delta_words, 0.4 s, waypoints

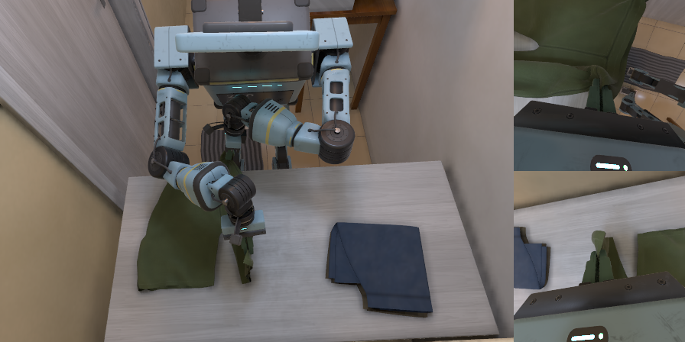R -55 943 245, 9 89 -44, -99 3 -14, 4. L -132 1020 595, -22 95 -22, -9 21 97, 2. Base. Camera 1153, -3 89 46, 100 3 0

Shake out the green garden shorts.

R right 0 tipaway 0 close 3 L right 0 tipaway 0 close 2 B500495500
